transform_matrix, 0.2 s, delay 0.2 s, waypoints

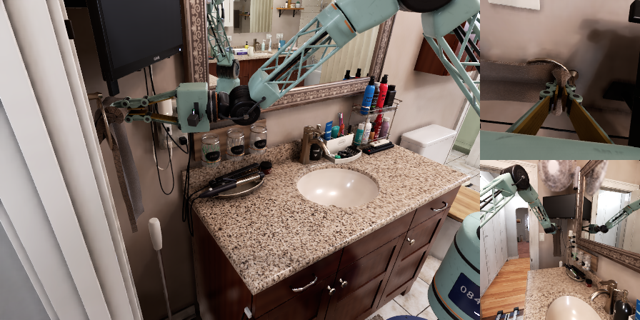R 937 -696 455, 90 -43 -3, 2 -1 100, 7. Base. Camera 1032 101 716, -45 -75 -49, -86 51 2
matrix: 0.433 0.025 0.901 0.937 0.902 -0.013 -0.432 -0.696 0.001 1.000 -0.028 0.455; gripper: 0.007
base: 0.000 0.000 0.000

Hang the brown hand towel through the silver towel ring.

matrix: 0.434 0.025 0.901 0.962 0.901 -0.009 -0.434 -0.703 -0.002 1.000 -0.026 0.455; gripper: 0.005
